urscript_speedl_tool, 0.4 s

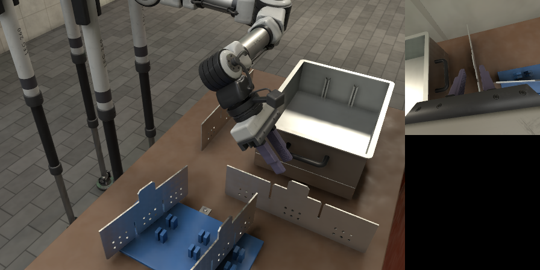R 169 529 562, 58 74 -34, -49 -1 -87, 32. Base. Camera 688, 1 63 77, 100 -1 0

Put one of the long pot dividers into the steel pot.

speedl(in_tool([-0.005, 0.006, 0.055, 0.01, 0.01, 0.01]), a=5)
rq_move(182)
set_base([0.000, 0.000, 0.000])
